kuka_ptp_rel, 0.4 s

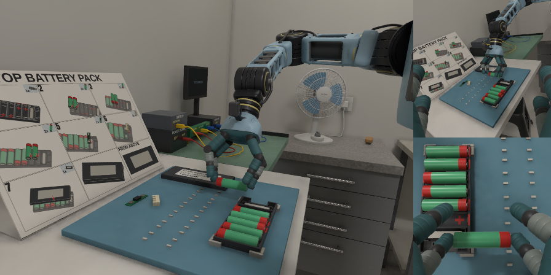R joints 98 48 -114 116 -91 38 -94, 449 -52 77, 18 51 -84, 94 -33 0, 56, tips 19 -37 131, 19 36 131, -19 39 131, -19 -39 131. L joints 45 127 -73 119 17 77 135, 312 329 289, 35 -94 -7, -91 -32 -26, 112, tips 19 66 131, 19 -66 131, -19 -66 131, -19 66 131. Torso joints 704. Base. Camera 474 488 276, 5 -97 -22, -100 -6 4

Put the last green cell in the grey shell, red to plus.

R: PTP_REL {A1 -1.82, A2 -4.43, A3 -0.51, A4 3.25, A5 -10.28, A6 0.08, A7 12.91}
R: GRIP(57.0)
R: SET_middle({middle_x 0.0, middle_y -2.6, middle_z 0.1})
R: SET_ring({ring_x 0.0, ring_y 2.0, ring_z 0.1})
L: PTP_REL {A1 0.01, A2 0.02, A3 0.01, A4 0.06, A5 0.00, A6 -0.06, A7 0.00}
